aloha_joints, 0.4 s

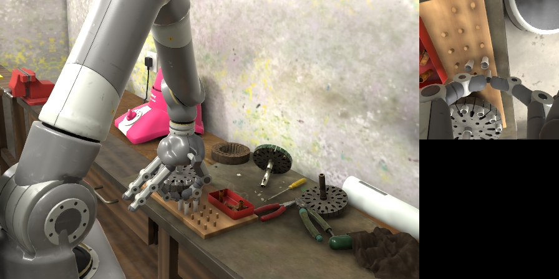R joints -21 26 25 116 -29 49 -133, 408 325 45, 0 0 -100, -100 6 0, 5, tips 0 -16 158, 30 125 157, 0 12 160, -30 125 157. Torso joints 631. Camera -4 -672 611, 41 84 -35, 91 -42 5
[-0.374, 0.446, 0.442, 2.021, -0.503, 0.854, -2.322, 0.03, 0.000, -0.016, 0.158, 0.030, 0.125, 0.157, 0.000, 0.012, 0.160, -0.030, 0.125, 0.157, 0.631]

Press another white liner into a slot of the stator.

[-0.357, 0.404, 0.463, 2.008, -0.493, 0.916, -2.366, 0.00, 0.000, -0.013, 0.156, 0.030, 0.119, 0.162, 0.000, 0.005, 0.156, -0.030, 0.118, 0.162, 0.631]
